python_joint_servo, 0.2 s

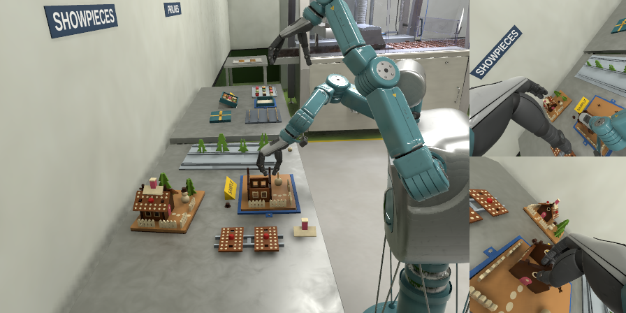R joints 127 17 -110 99 72 -59 75, 575 4 117, 6 2 -100, 96 29 6, 16, tips 15 31 125, 21 63 126, 4 63 126. L joints 159 -20 -47 6 54 -109 26, 496 9 525, 6 0 -100, -100 0 -6, 96, tips 15 12 123, 21 -106 124, 4 -106 125. Torso joints 204. Base. Camera 278 1209 711, 31 -87 -39, -95 -31 -6
right.servo_j([2.223, 0.289, -1.912, 1.725, 1.248, -1.025, 1.309])
right.gripper.move(0.016)
right.move_thumb(0.015, 0.031, 0.125)
right.move_index(0.021, 0.063, 0.126)
right.move_middle(0.004, 0.063, 0.126)
left.servo_j([2.783, -0.343, -0.817, 0.108, 0.940, -1.900, 0.445])
left.gripper.move(0.096)
left.move_thumb(0.015, 0.012, 0.123)
left.move_index(0.021, -0.106, 0.124)
left.move_middle(0.004, -0.106, 0.125)
torso.move(0.204)
base.move(0.000, 0.000, 0.000)

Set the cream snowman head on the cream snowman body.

right.servo_j([2.273, 0.293, -1.899, 1.715, 1.315, -1.037, 1.270])
right.gripper.move(0.017)
left.servo_j([2.776, -0.334, -0.817, 0.133, 0.940, -1.909, 0.456])
